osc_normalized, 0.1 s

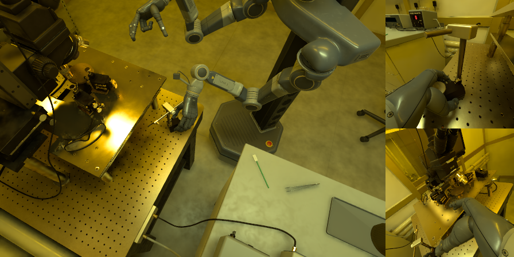R 569 -114 1098, 19 84 -51, 97 -24 -5, 96, tips 15 -12 123, 23 106 124, 6 106 125, -10 40 66, -21 39 60. L 553 102 804, 61 0 -79, -10 -99 -8, 43, tips 20 -27 123, 22 -87 125, 3 -84 127, -12 -82 121, -28 -80 109. Camera 659 576 1665, -17 -43 -89, -94 34 2

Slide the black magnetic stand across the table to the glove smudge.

[0.002, 0.008, 0.001, 0.000, 0.000, 0.000, -1.00, 0.000, 0.000, 0.000, 0.000, 0.000, 0.000, 0.000, 0.000, 0.000, 0.000, 0.000, 0.000, 0.000, 0.000, 0.000, -0.006, -0.009, -0.001, 0.000, 0.000, 0.000, 0.41, 0.000, 0.000, 0.000, 0.000, 0.000, 0.000, 0.000, 0.000, 0.000, 0.000, 0.000, 0.000, 0.000, 0.000, 0.000]
